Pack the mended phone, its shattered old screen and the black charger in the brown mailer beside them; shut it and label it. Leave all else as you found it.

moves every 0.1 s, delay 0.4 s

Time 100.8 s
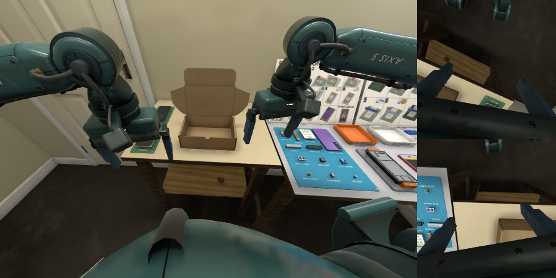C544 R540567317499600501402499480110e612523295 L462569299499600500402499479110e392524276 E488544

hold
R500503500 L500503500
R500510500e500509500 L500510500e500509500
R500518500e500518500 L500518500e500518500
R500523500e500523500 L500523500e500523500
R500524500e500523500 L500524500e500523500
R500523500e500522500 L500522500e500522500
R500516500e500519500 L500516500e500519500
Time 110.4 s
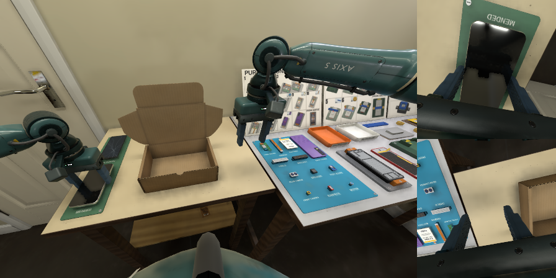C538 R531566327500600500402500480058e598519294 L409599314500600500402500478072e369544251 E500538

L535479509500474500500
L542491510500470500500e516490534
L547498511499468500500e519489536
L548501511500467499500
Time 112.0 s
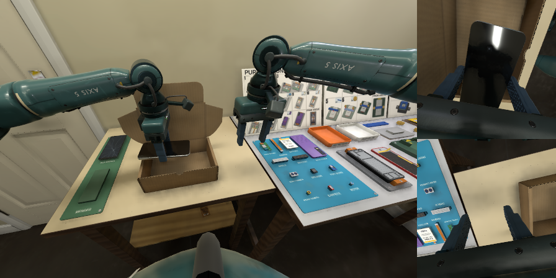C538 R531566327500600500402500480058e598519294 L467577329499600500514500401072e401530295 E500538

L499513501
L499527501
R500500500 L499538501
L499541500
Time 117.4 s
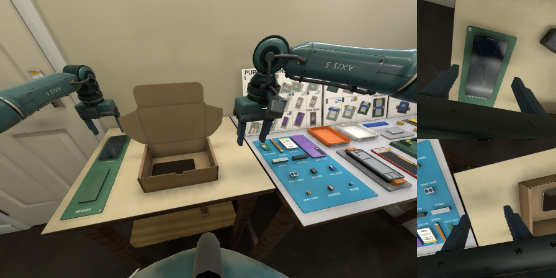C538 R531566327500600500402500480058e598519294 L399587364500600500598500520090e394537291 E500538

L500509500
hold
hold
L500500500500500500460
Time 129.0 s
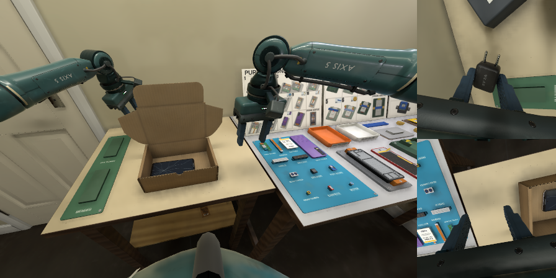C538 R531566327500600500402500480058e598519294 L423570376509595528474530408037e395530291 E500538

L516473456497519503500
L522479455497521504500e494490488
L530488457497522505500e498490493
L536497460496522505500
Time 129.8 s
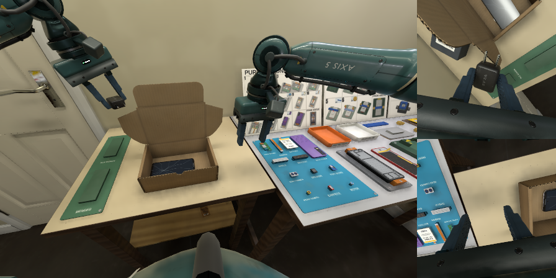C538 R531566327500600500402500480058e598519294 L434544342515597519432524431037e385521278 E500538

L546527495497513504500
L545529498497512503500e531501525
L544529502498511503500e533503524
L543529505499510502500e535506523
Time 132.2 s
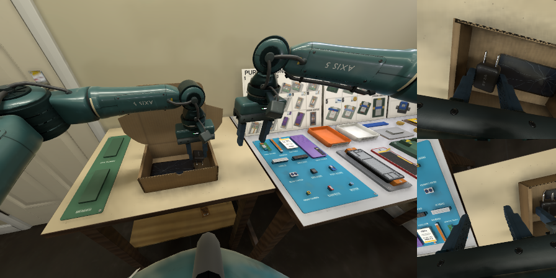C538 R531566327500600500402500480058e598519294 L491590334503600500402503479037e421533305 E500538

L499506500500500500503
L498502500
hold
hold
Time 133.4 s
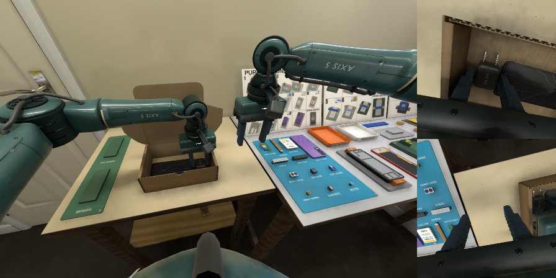C538 R531566327500600500402500480058e598519294 L492598335503600501402503479040e422537306 E500538

R490489522490530506500 L489457496499495498500e489477492
R490489522490530506500 L480466494497490497489
R490489522490530507500 L468475492495484495500
R490488522490530507500 L458481490494480493500
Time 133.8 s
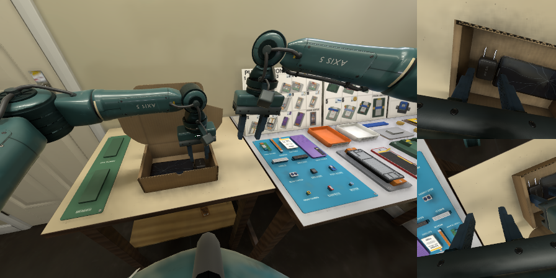C538 R530564331494600493400495501036e596520295 L491588334503600501402503479040e421532305 E500538

R490488523490530507500e489498504 L454484489494477492500
R490488523491530506500 L453485489494476493500
R491488524491531506500 L453485489494476493500
R490489524490530507500 L452484489494476492500
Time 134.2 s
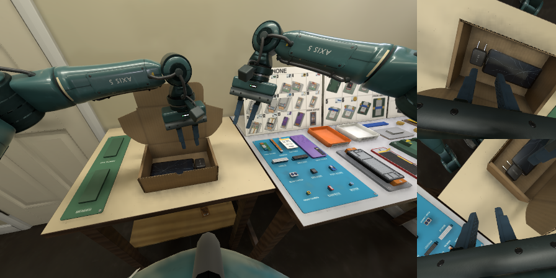C538 R525559341479596484412489546030e590520298 L483573331508600498406507465030e412525300 E500538

R490490523491528507500 L452484489494476492500e464503461
R492491520492524505500 L453484490493476493500
R495493514495517503500 L453484492493476493500
R497496509497511502500 L454484497493474492500
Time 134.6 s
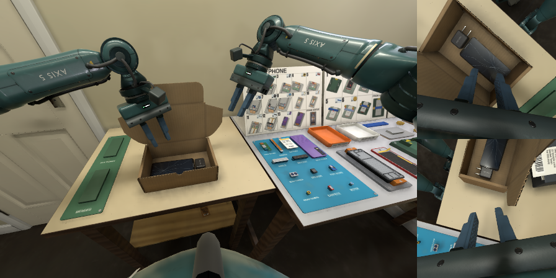C538 R521554351462591483443492582030e585520301 L463566326521598495425513435029e392527287 E500538

R498498504499506501500 L460484508493472491500
R500499502500502501500 L467484520493470490500
L477486533493471491500
L486489538493474492500
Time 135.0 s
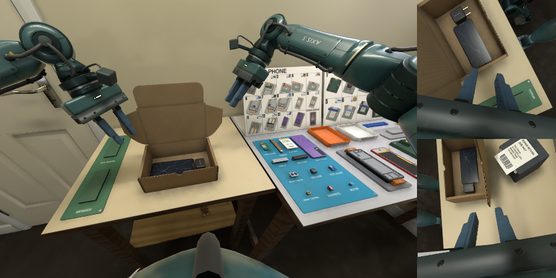C538 R518550359450586488475499597030e582520302 L443559322534594496455513411029e378530270 E500538

L493492533495480494500
L496495523497487496500e505494507
L499498512499493498500
hold
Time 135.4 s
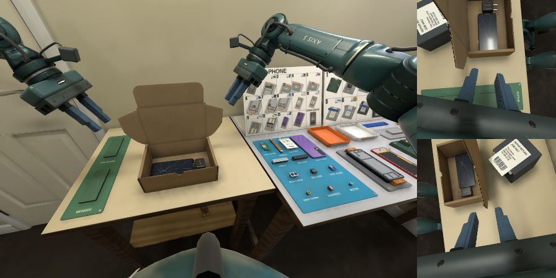C538 R518549360448585490480500598030e582520302 L428552329548588505498506400029e374532264 E500538

hold
hold
hold
R502500501 L502500503500501500500 B499500502
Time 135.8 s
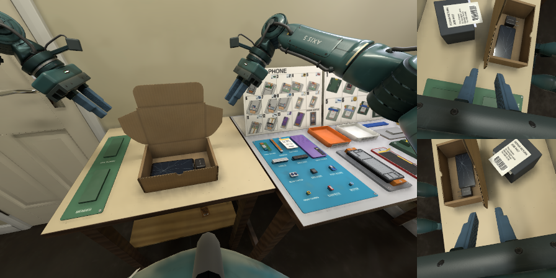C538 R518549360448585490480500598030e582520302 L426549340552585511520500402029e376530268 E500538

R505500502500501500500 L504500506 B497500505
R508500503500502500500 L507500509500502500500 B495499509
R511500505500503500500 L510500512500503500500 B493499512
R514500506500503500500 L513500516500503500500 B492499515
R517500507500503500500 L515500518500503500500 B491499517
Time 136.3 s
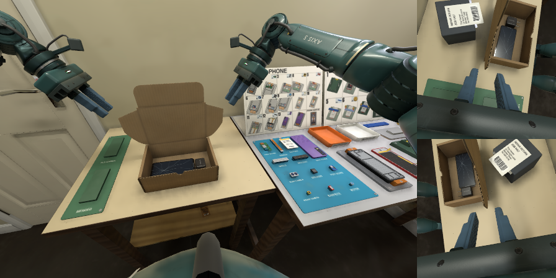C538 R518549360448585490480500598030e582520302 L426550341552585510520500402029e377530269 E500538

R519500507500504500500 L517500520500504500500 B489498519
R520500507500504500500 L518500521500504500500 B488498521
R521500507500504500500 L519500521501504500500 B488498522
R521500507500505500500 L519500521501504500500 B488498522
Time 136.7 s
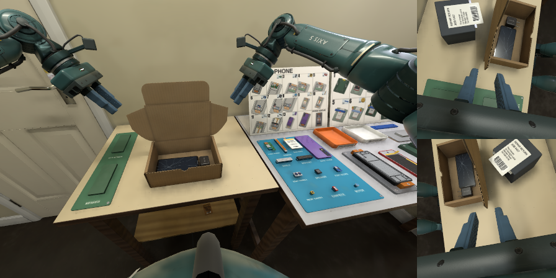C538 R523549363448585492484500599030e584520301 L431550347553585508516500401029e381529276 E500538

R520501507500505500500 L520501521500504500500 B488498522
R520500506500504500500 L520500520500504500500 B489499521
R519500506500504500500 L518500518500504500500 B490499519
R517500506500504500500 L516501516500504500500 B491499517
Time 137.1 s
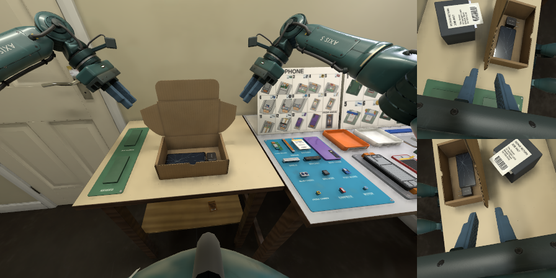C538 R532549366447585495490500600030e587521300 L439550356553585505510500400029e389527286 E500538

R514500504 L515500513 B492499515
R511500502500502500500 L511500510501502500500 B494499512
R507500501 L507501507 B495499508
R505500501 L505500504 B497499505
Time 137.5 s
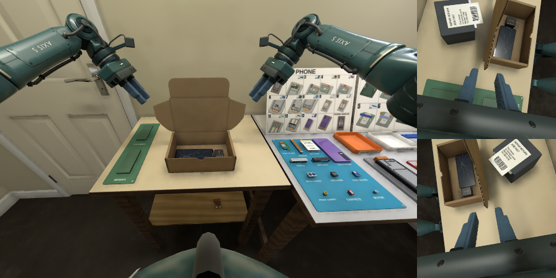C538 R541549369447585499497500600030e590522299 L447550364553585501503499400029e400526294 E500538

hold
L500500501
hold
hold
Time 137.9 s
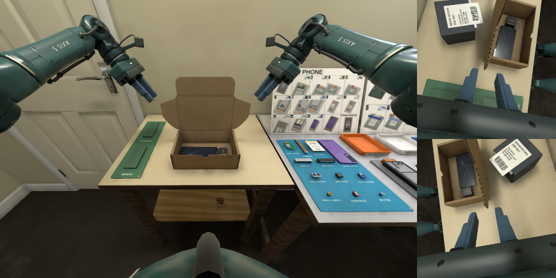C538 R545549370447585500499500600030e591522299 L451550368553585500501500400029e407525298 E500538

hold
R494509500 L505509500
R488518500 L511518500
R485523500 L514523500
R485522500 L514522499
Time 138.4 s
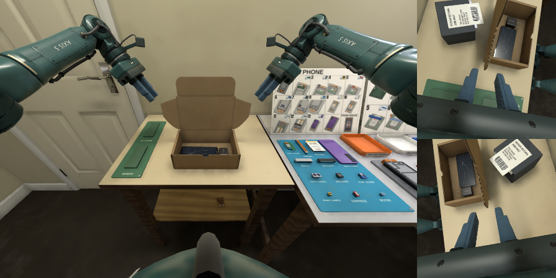C538 R545549370447585500499500600030e591522299 L451550368553585501501500400029e408525298 E500538

R487520500 L512520499
R489516500 L509516500
R494510500 L506510500
R498503500
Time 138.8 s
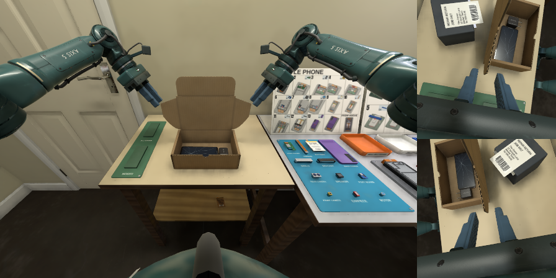C538 R541555370447585500499500600030e592525299 L455556368553585501501500400029e407528298 E500538

hold
hold
R500501499500500500470 L500500501500500500470
hold
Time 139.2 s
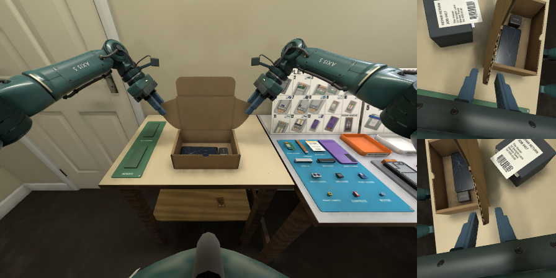C538 R536562369447585500499500600030e592528300 L459563368553585500501500400029e406531299 E500538

R501501499 L501500501
hold
L500500500
hold
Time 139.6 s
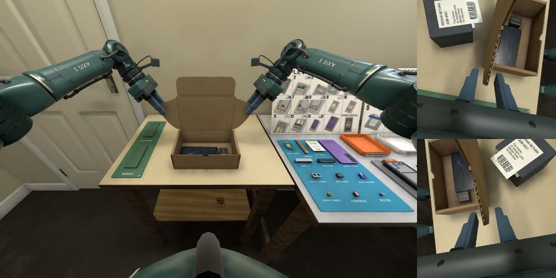C538 R536563369447585500499500600025e592528300 L459563368553585501501500400023e407531299 E500538

hold
R499501496499510500500 L500500496500491500500
R499501492499520500500 L501500492500481500500
R498502488500527499500 L502500489500473500500
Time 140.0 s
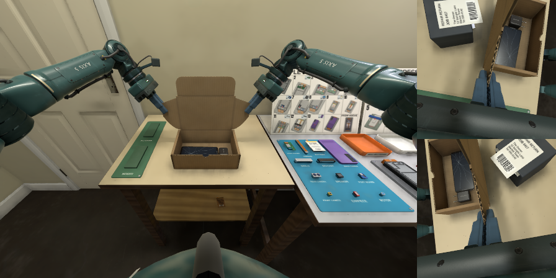C538 R537563369447585500499500600002e592528300 L459563368553585501501500400002e407531299 E500538

R496502487499531499500 L503500487500469500500
R495502487499534499500e519481479 L505500487500466500500
R494502487499535499500 L506500487499465500500
R492502488498535499500 L508500488499466500500
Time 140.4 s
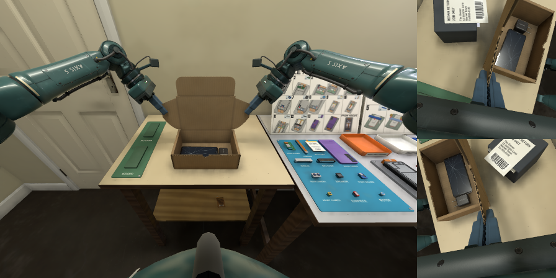C538 R536563367448584511519499598002e598527297 L460563366552585511520500402002e401531296 E500538

R491502489498534499500 L509500490499466500500e502479495
R490502491498535499500 L511500491499466500500
R489502492498535499500 L512500492499465500500
R488502494498535499500 L514500494499466500500
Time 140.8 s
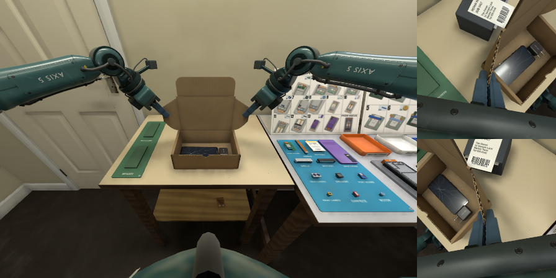C538 R534563362458584535564499577002e607520287 L462563361541584535565501424002e391528287 E500538

R487502495498535499500 L514500495499466500500
R488503495500533500500e460477509 L514502495501468499500
R489505494504529500500 L513504494504471499500
R494510490513519500500 L509509489513482499500
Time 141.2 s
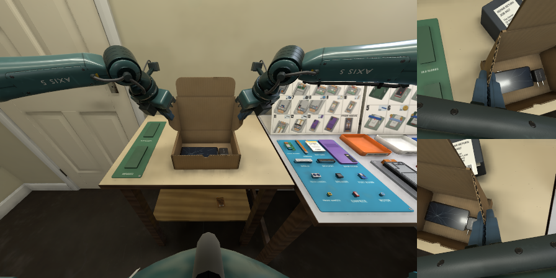C538 R529563358480584551593500536002e602509286 L467563357518584551594500466002e394519287 E500538

R498516485521509500500 L504515484521493499500e502498499
R500519483525503500500 L501519482525499499500
R501521485525501499500 L500521484525500500500
R502522488524499498500 L498522487524502501500
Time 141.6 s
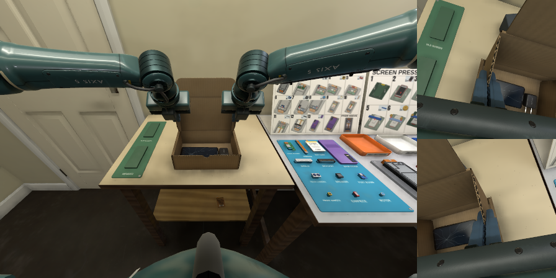C538 R524564355504580560600501492002e587500289 L472564355494580559599500510002e407512292 E500538

R502521490522497497500 L498522489522504502500
R502517492517496496500e481518518 L498519491517505502500e508515511
R502512495510497496500e486511511 L498514494510504502522e511501507
R501507498504498498500 L498508496503502501500e507495502
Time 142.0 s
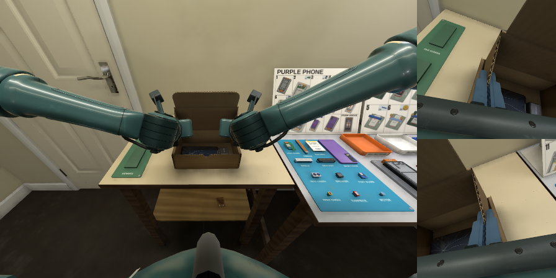C538 R524570349505551586599506491002e582498290 L473570348493550586599496511002e408514294 E500538

L499503499
R500502500 L499501501499500500500
hold
hold
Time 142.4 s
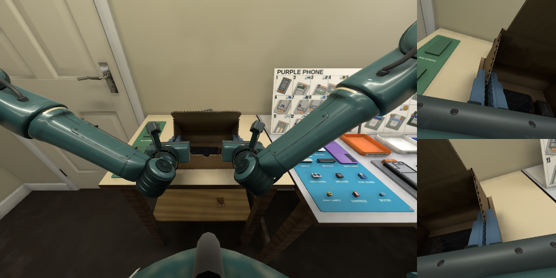C538 R524576346501528596600503498002e575506298 L472577345497527596600498503012e412519298 E500538

hold
L500497487492501501500
L500493475484502502500
L501486472479507507500
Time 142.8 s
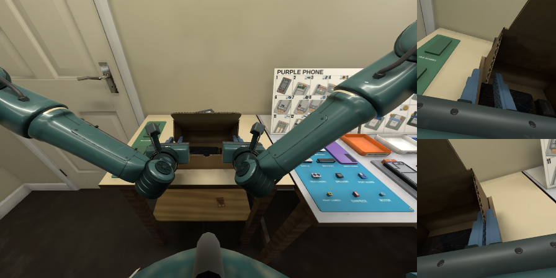C538 R525577346501527596600503499002e575506298 L472577345498528596600497503024e413519298 E500538

L501480474475512512522e477462464
L501470474475518515500e475459455
L503462475477523517500e477466454
L506458480480527517500
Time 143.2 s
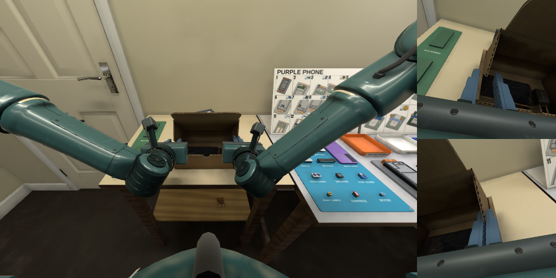C538 R525577346501527596600503499002e575506298 L472575338499542591600500501024e410515296 E500538

L510456485482529517500
L516455494485530516500
L522455504487533514500
L526462516489533512500
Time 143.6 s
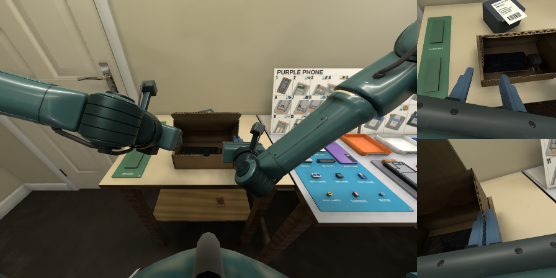C538 R525577346501527596600503499002e575506298 L473561327509571569593519469046e400500278 E500538

L526472525492532510500
L527484533495531509500
L527494538497530507500
L523505535498525505500
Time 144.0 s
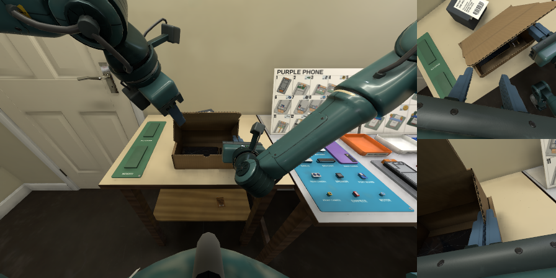C538 R525577346501527596600503499002e575506298 L480542326518587546564525427046e400495274 E500538

L517513528500518503500
L511519519502511502500
L507524511503506502500e505507507
L504524498502503501500e498503502
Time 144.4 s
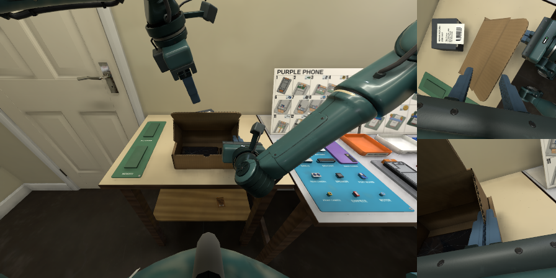C538 R524577345501527596600503499002e575506298 L492536340524593529523524406046e413497286 E500538

L502521487
L499520485
L499523487
L499528493
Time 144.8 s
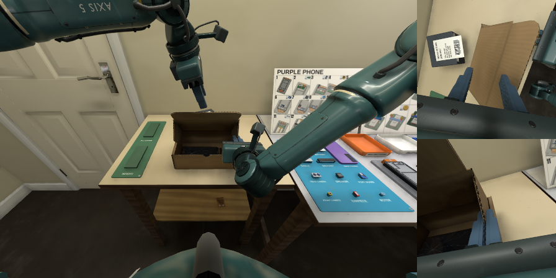C538 R525577345501527596600503499002e575506298 L496544347525593527507526404046e420502293 E500538

L499530499
L499527506498501501500
L499523510497501501500
L499516508
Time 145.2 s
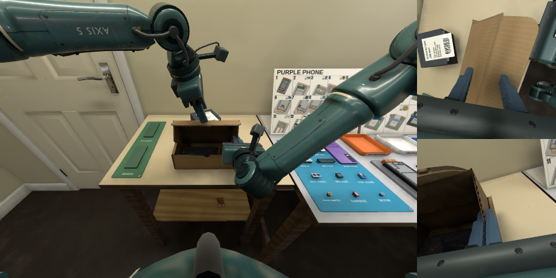C538 R524577345501526596600503499002e574507299 L496553341526593528507527404045e416504293 E500538

R500501501498500500522 L499508503
L499496497501500500500
L499487492502499500500
R500499500 L499481493
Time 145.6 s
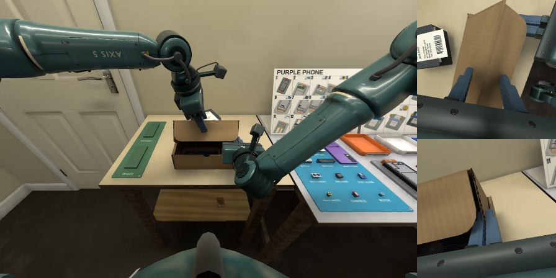C538 R524577345501527596600503498002e574507299 L496562344525593525506524403046e416508295 E500538

L500481495
L500488498501500500500
hold
hold
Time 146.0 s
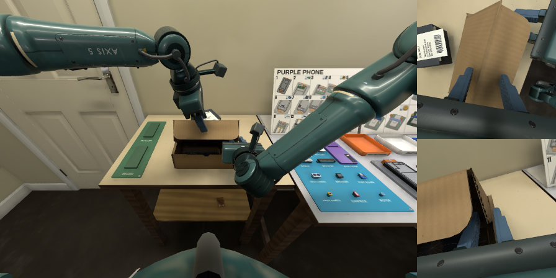C538 R524577346501528596600503498024e575507298 L496559341525593526507525404046e416507295 E500538

hold
R500498486492500500500
R501495473483500500500
R505492468477499502500e530474471
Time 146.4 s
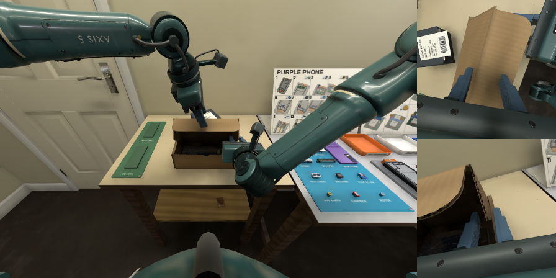C538 R524577346501528596600503498024e575507298 L496555340525593527507526404046e416505293 E500538

R510490471475498504500e542477463 Le502497498
R517490481476497506500e558495463
R524490493479497508500e567517466
R531491505481497509500e566530466
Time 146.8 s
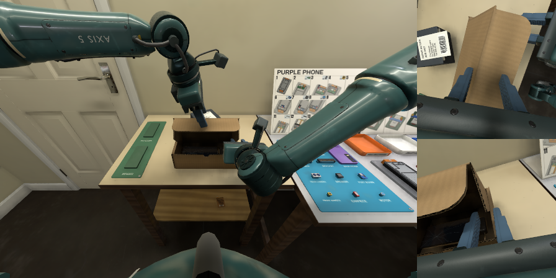C538 R525576338501543590600503498024e579503295 L496555340525593527507526404046e416505293 E500538

R533490514481497510540e556536468
R526490525482496510540e531527482
R516492534483496508540
R506494543484496506537
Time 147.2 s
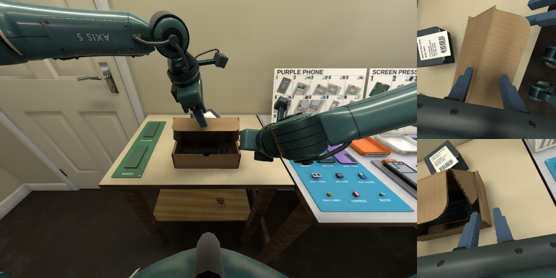C538 R533571332492570571599512500024e601500280 L496554340525593527507526404046e416504293 E500538

R498497548485496504500
R489501550487496502500
R481503548488496501500
R473506543489497500500
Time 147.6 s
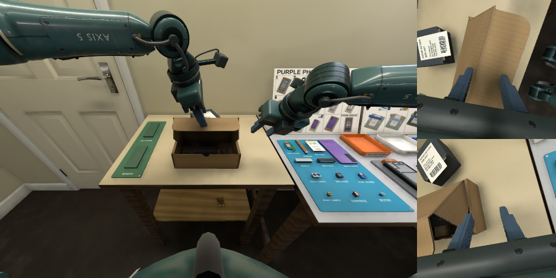C538 R543567344478584550597525499049e616511272 L496554340525593527507526404046e416504293 E500538

R466509537491497499500
R458511525492498497500
R451512515493498497500
R448513507495498497500
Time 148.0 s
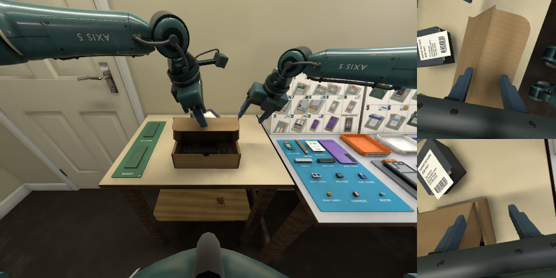C538 R538567365473591531596529500073e603514288 L496554340525593527507526404046e416504293 E500538

R449514503496499497500
R459516501496499497500
R469521500497499498500
R481526500498500499500
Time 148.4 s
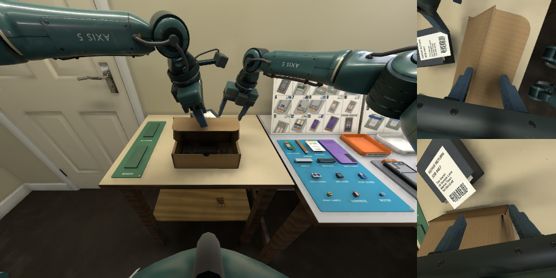C538 R519572375475595518597526500073e580518302 L496554340525593527507526404046e416504293 E500538

R490529499498500499500
R496522496498500499500
R497513493
R499506495
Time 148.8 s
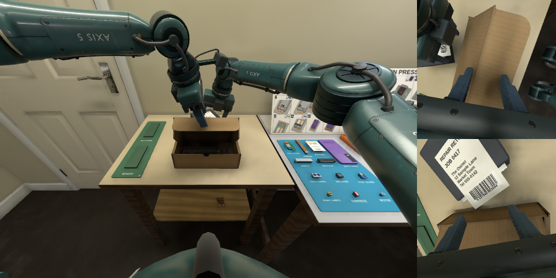C538 R502580375478597513597522500073e560524307 L496554340525593527507526404046e416504293 E500538

hold
hold
L500509499502499500500
L500518498505499500500
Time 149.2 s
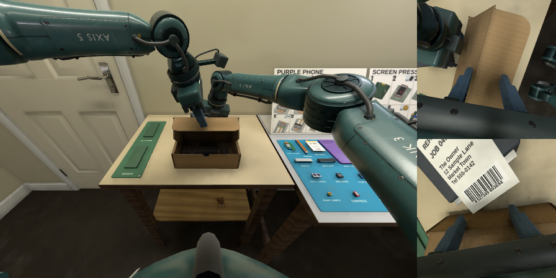C538 R501588373479597511598521499073e558529308 L496554340525593527507526404046e416504293 E500538

L500523498507498500500
L500523500507498500500
L500523504505499500500
L500524508
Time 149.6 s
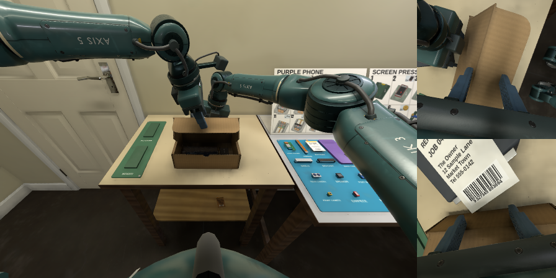C538 R501588373479597511598521499073e558528308 L496557340525592529508528404046e415504293 E500538

L499525509
L499523507501499501500
L499522503508497501500
L499521499514496500500
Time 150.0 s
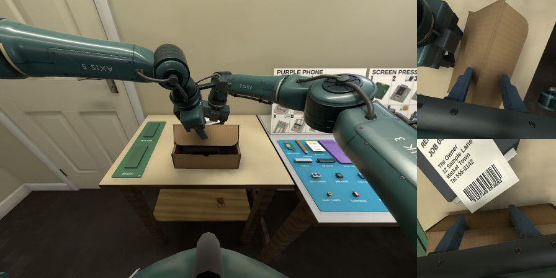C538 R501588373479597511598521500073e558529308 L496566341525589538509537407046e414506293 E500538

R499500499499500500500 L499518498515496499500
L499513498510497499500
L500508497499500500500e503499501
L501505496488502501500e501500501
